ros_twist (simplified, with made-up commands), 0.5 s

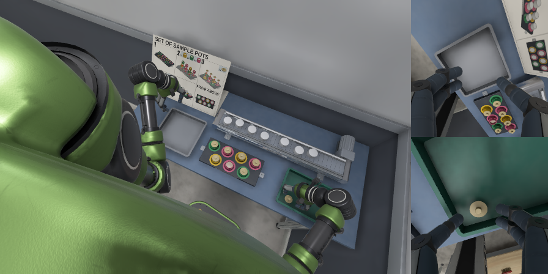R 390 -216 50, 0 0 -100, -17 -99 0, 50, tips 0 -34 145, 12 33 147, -12 33 147. L 426 431 203, 0 0 -100, 91 -42 0, 53, tips 0 35 145, 12 -34 147, -12 -35 146. Base. Camera 84 34 928, 36 23 -91, 55 -84 0

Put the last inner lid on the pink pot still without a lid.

right_twist: {linear: {x: -0.002, y: 0.003, z: -0.012}, angular: {x: 0.00, y: 0.00, z: -0.09}}
right_gripper: {position: 0.049}
right_thumb: {thumb_x: 0.000, thumb_y: 0.004, thumb_z: 0.000}
right_index: {index_x: 0.000, index_y: -0.004, index_z: 0.000}
right_middle: {middle_x: 0.000, middle_y: -0.006, middle_z: 0.001}
left_twist: {linear: {x: 0.000, y: 0.000, z: 0.000}, angular: {x: 0.00, y: 0.00, z: 0.00}}
left_gripper: {position: 0.053}
left_thumb: {thumb_x: 0.000, thumb_y: 0.000, thumb_z: 0.000}
left_index: {index_x: 0.000, index_y: 0.000, index_z: 0.000}
left_middle: {middle_x: 0.000, middle_y: 0.000, middle_z: 0.000}
cmd_vel: {linear: {x: 0.000, y: 0.000}, angular: {z: 0.000}}
